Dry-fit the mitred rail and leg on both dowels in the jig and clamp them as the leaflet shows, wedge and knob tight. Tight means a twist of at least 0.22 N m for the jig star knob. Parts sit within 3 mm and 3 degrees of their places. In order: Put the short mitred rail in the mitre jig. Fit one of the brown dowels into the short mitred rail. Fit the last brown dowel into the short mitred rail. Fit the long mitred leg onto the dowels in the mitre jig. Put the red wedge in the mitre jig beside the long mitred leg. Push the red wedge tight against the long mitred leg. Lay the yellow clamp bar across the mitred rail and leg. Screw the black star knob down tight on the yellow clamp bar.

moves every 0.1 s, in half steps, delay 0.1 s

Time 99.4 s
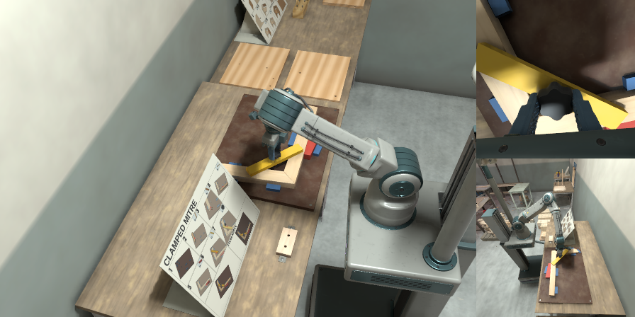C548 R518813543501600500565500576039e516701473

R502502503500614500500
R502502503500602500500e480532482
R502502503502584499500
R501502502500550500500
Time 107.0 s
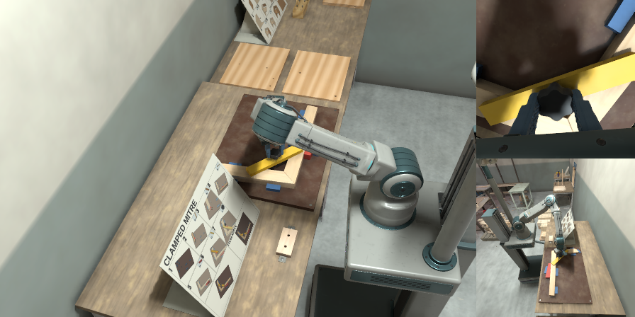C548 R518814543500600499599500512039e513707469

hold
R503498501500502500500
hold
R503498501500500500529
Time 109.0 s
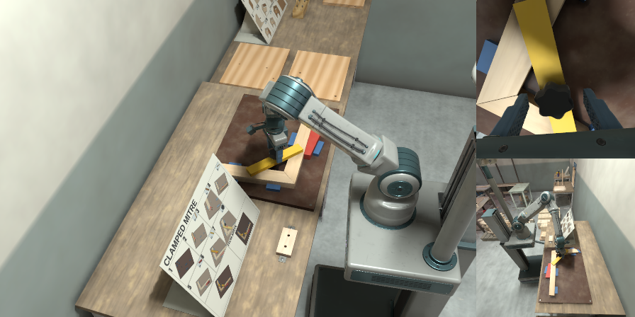C548 R518814543501600501445500584068e524692481

R500500500500386500500
R500498500500384500500
R500498500500384500500
R502500499500386500500
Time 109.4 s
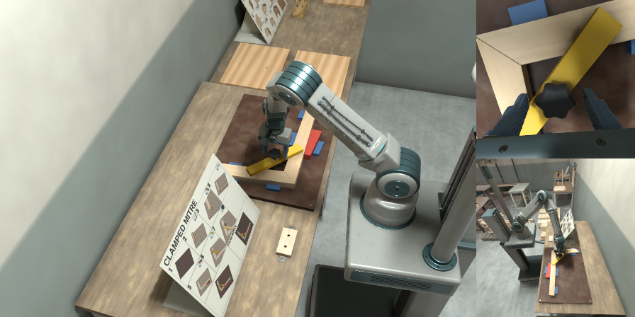C548 R518813543500600502401500514068e531686488

R503500501499386498500
R502500499499386498500
R500498500500386500500
R500500500500386500500
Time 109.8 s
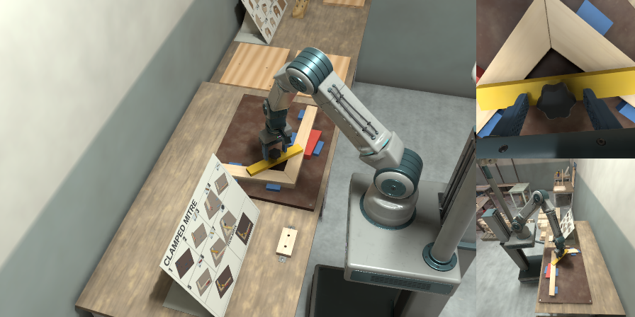C548 R518814543500600502423501436068e538683496

R501500502498386501500
R500500500498386501500e528494532
R501500502500386500500
R500500500500386500500
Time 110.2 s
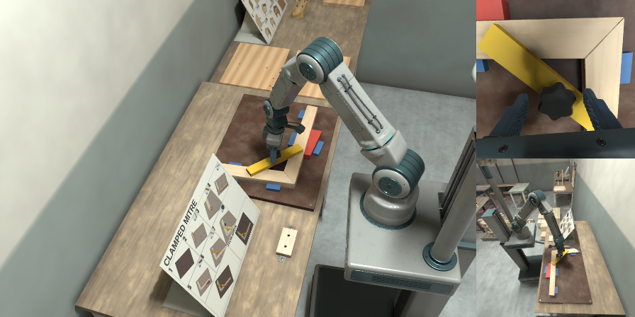C548 R518814543499600501497501400068e545681503

R500500500500400500500
R499498503500418500500
R498498501500452500500
R500500500500482500460
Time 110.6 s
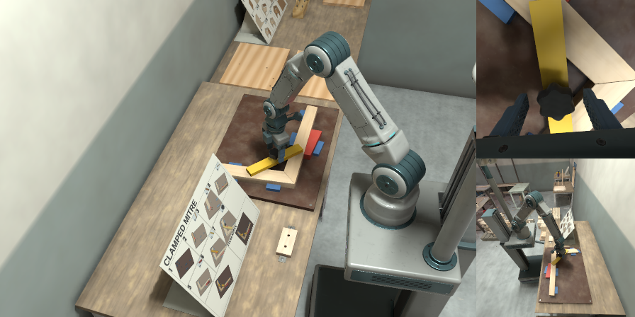C548 R518813543499600500553500415068e550681507

R502500499500498500460
R500500500500502500460
R500500500500502500490
R500500500500500500490
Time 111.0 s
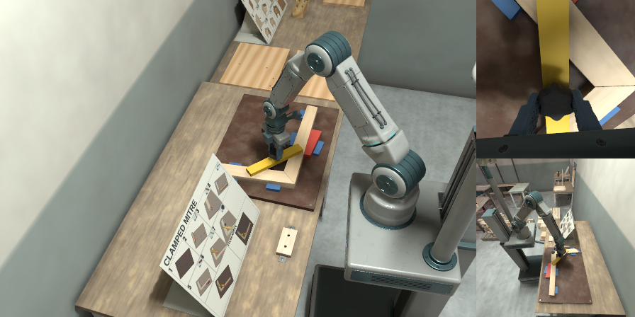C548 R518814543499600500554500416039e550681508

R500500500500500500490
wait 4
R500500500500534500500
R499500498500568500500
R499500498500594500500
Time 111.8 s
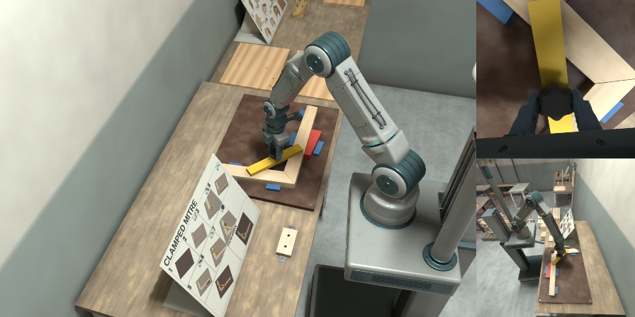C548 R518814543499600500533500406039e548681506

R499500498500608500500
R500500500500614500500
R500500500500614500500
R498500501502614499500
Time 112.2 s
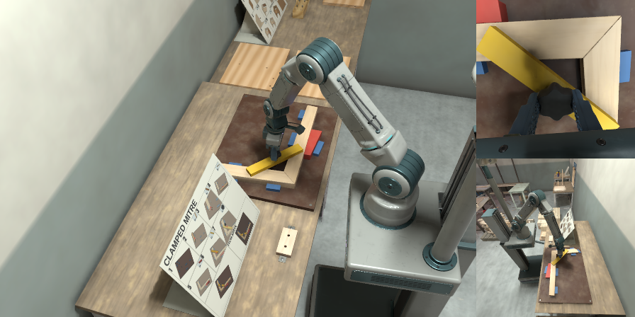C548 R518814543499600501454500411039e542682499

R498500501502614499500e460512459
R499500503500616500500
R499500503502616499500
R499500503502614499500
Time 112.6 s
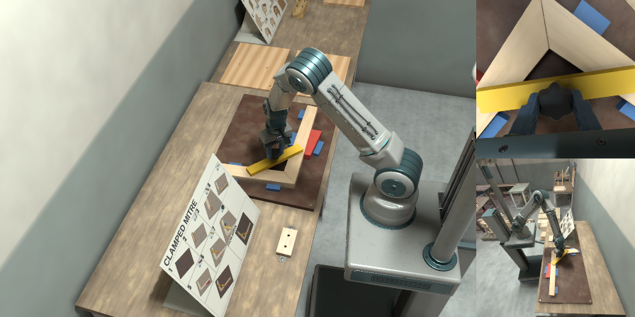C548 R518814542500600501403500476039e534685492

R499500503502614499500
R500500504502614499500
R502500503502614499500e461530460
R502500503502616499500
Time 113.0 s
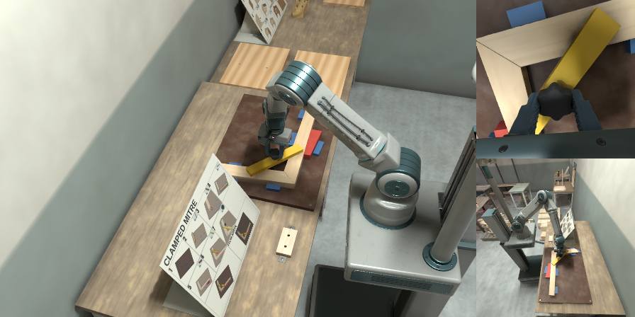C548 R518814542500600501417499556039e527689484

R502500503502616499500
R502500503502614499500
R502500503502614499500
R504500502500616500500
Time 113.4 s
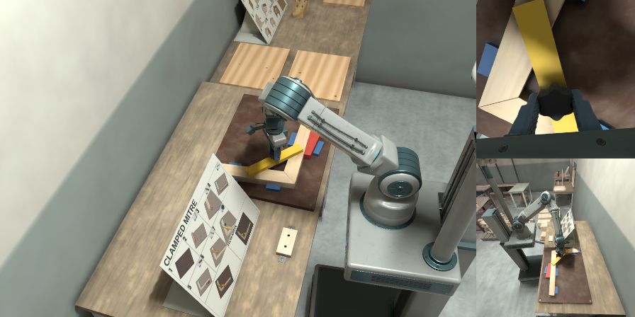C548 R517814543501600501487499599039e521695477

R504500502500616500500e472536472
R504498502499614498500
R504498502499614498500
R504498502500616500500
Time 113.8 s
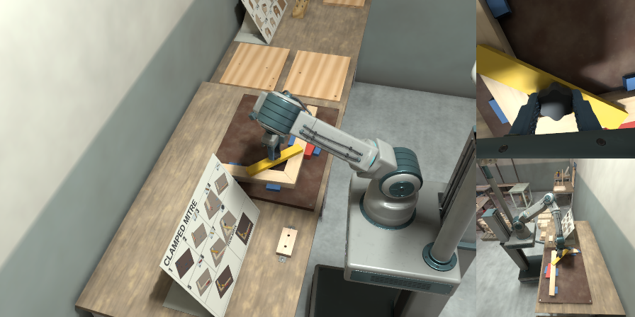C548 R517814543501600500565500576039e515702472

R505498501500614500500e482532481
R504498500500600500500
R503498501500582500500
R503498501500550500500
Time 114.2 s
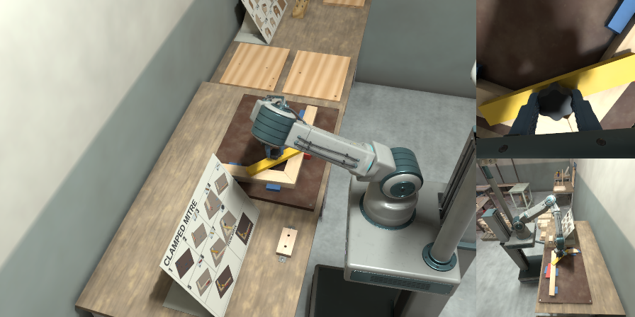C548 R518814543500600500599500513039e512708469

hold
hold
hold
R503498501500500500529
hold
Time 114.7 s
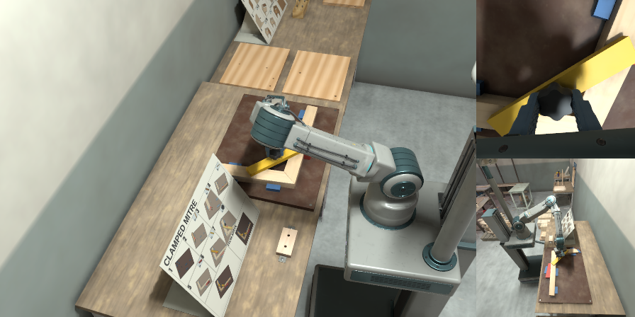C548 R518814543500600500600500504039e512708469

hold
hold
R499502498500482500500
R499500498500450500500
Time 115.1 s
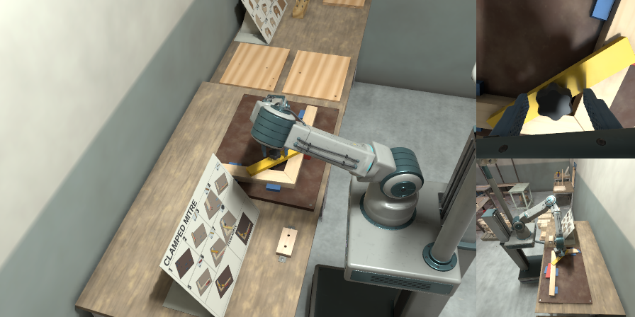C548 R518813543500600500600500505068e512708469

R500500500499420498500
R498500501500400500500e511480515
R499500498500388500500
R499498498500386500500
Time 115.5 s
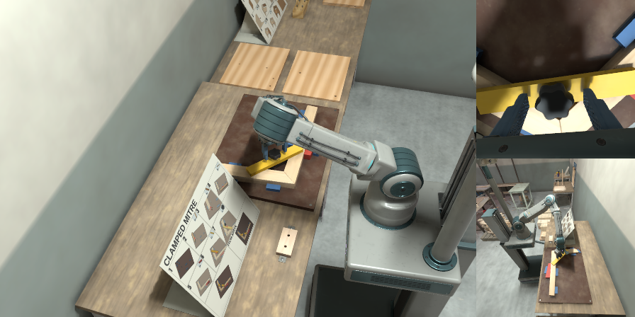C548 R518814543501600500578499562068e515703472

R500498500500386500500
R500500500500384500500
R502500499499384498500e522472522
R502498499499386498500
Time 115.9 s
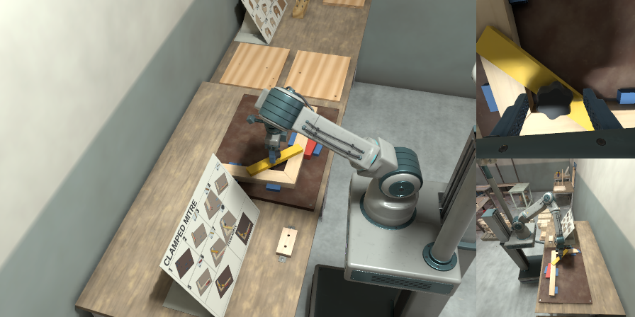C548 R518814543501600501505499600068e520696477

R499498498500386500500
R500500500498386501500
R502500499498384501500
R500500500500384500500
